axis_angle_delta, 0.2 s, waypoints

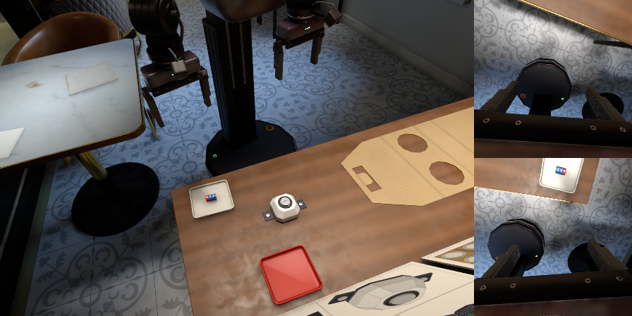R 356 -384 181, 0 0 -100, 0 -100 0, 110. L 368 -58 177, 0 0 -100, 0 -100 0, 110. Base. Camera 846 -503 544, -60 29 -75, 52 85 -9

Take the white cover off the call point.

right position: 0.3 0.0 -0.1; rotation: -0.35 0.93 -0.11 0.2
left position: 0.3 0.0 -0.2; rotation: -0.41 0.90 0.16 0.2
base: 2.9 0.4 -3.3
